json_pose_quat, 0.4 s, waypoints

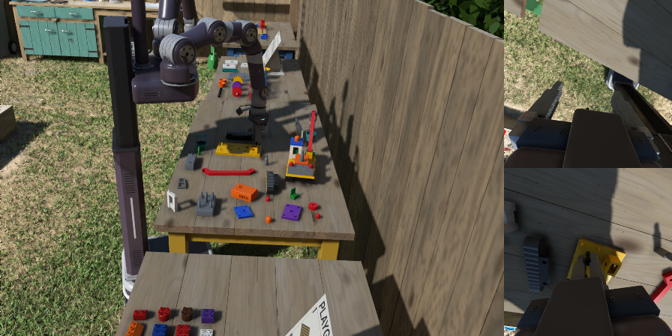R 426 4 858, -1 0 -100, 18 -98 0, 12. L 209 515 1070, 0 0 -100, 0 -100 0, 94. Base. Camera -118 -1798 1677, 25 85 -46, 96 -26 4
{"right": {"position": [0.426, 0.004, 0.858], "rotation": [0.002, -0.996, -0.089, 0.004], "gripper": 0.012}, "left": {"position": [0.209, 0.515, 1.070], "rotation": [0.001, 1.000, 0.000, -0.001], "gripper": 0.094}, "base": [0.000, 0.000, 0.000]}

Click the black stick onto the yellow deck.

{"right": {"position": [0.426, 0.003, 0.852], "rotation": [-0.001, -0.996, -0.085, 0.000], "gripper": 0.000}, "left": {"position": [0.209, 0.516, 1.070], "rotation": [0.000, 1.000, 0.000, 0.000]}}
